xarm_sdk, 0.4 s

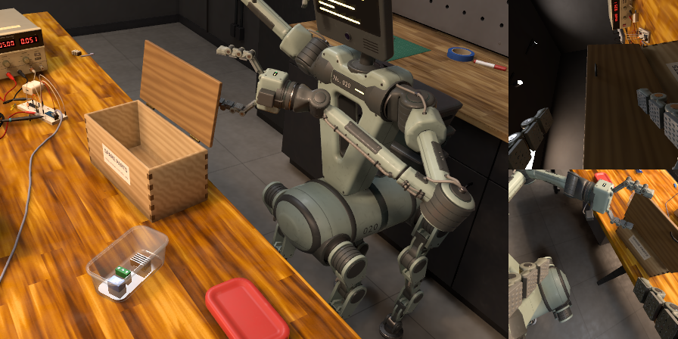R 307 -103 371, 40 50 -77, 81 -58 4, 116. L 557 21 268, 63 -77 9, 2 -10 -99, 116. Camera 1111 1020 752, -47 -70 -54, -85 53 5
right.set_servo_cartesian([306.9, -102.6, 370.5, 177.0, -39.8, 56.5])
right.set_gripper_position(850)
left.set_servo_cartesian([556.9, 21.0, 268.1, -84.7, -2.7, -140.9])
left.set_gripper_position(850)

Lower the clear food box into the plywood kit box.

right.set_servo_cartesian([306.8, -102.6, 370.6, 177.0, -39.8, 56.5])
left.set_servo_cartesian([566.6, 112.1, 279.6, -91.2, -16.2, -139.5])
